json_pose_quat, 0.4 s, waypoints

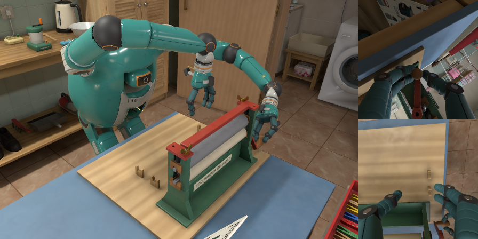R 491 -19 154, -1 0 -100, 0 100 0, 65, tips 0 -42 145, 12 40 146, -12 40 146. L 698 96 54, 32 -83 -46, 82 -1 58, 13, tips 0 15 145, 12 -15 146, -12 -16 146. Base. Camera 1033 -766 671, -55 65 -53, 75 66 3
{"right": {"position": [0.491, -0.019, 0.154], "rotation": [0.007, 0.000, -1.000, 0.000], "gripper": 0.065, "thumb": [0.000, -0.042, 0.145], "index": [0.012, 0.040, 0.146], "middle": [-0.012, 0.040, 0.146]}, "left": {"position": [0.698, 0.096, 0.054], "rotation": [0.504, 0.697, 0.492, -0.130], "gripper": 0.013, "thumb": [0.000, 0.015, 0.145], "index": [0.012, -0.015, 0.146], "middle": [-0.012, -0.016, 0.146]}, "base": [0.000, 0.000, 0.000]}

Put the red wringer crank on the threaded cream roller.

{"right": {"index": [0.012, 0.041, 0.146], "middle": [-0.012, 0.041, 0.146]}, "left": {"position": [0.709, 0.096, 0.059], "rotation": [0.509, 0.705, 0.475, -0.134], "gripper": 0.000, "thumb": [0.000, -0.009, 0.133], "index": [0.012, 0.002, 0.139], "middle": [-0.012, 0.002, 0.139]}}
